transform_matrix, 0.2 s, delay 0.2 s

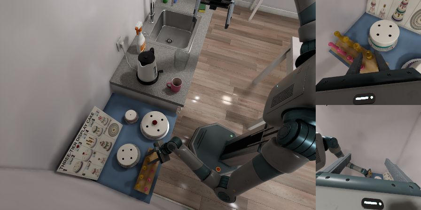R 549 -43 755, -25 96 -11, 97 25 0, 128. L 530 523 110, 39 51 -77, 80 -60 0, 44. Base. Camera 442 592 1196, 20 -37 -91, -86 -51 2
right matrix: -0.031 0.967 -0.251 0.549 0.106 0.253 0.962 -0.043 0.994 0.004 -0.111 0.755; gripper: 0.128
left matrix: 0.460 0.799 0.387 0.530 0.614 -0.601 0.512 0.523 0.642 0.002 -0.767 0.110; gripper: 0.044
base: 0.000 0.000 0.000

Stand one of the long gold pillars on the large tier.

right matrix: -0.033 0.967 -0.251 0.549 0.104 0.253 0.962 -0.043 0.994 0.005 -0.109 0.755
left matrix: 0.460 0.798 0.389 0.531 0.613 -0.602 0.511 0.525 0.643 0.003 -0.766 0.106
